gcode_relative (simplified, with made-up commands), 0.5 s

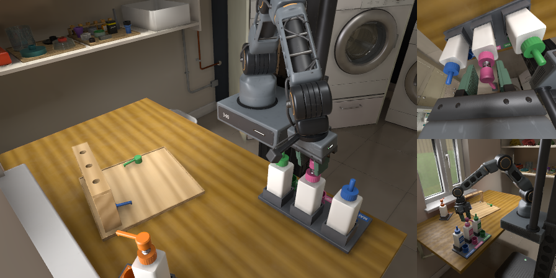R 315 409 196, -25 2 -97, -8 -100 0, 38. Base. Camera 849 693 647, -51 -66 -55, -77 64 -5

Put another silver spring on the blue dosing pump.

G91 G1 X7.3 Y-3.4 Z27.1 A1.1 B-0.8 C-1.5 S37.8
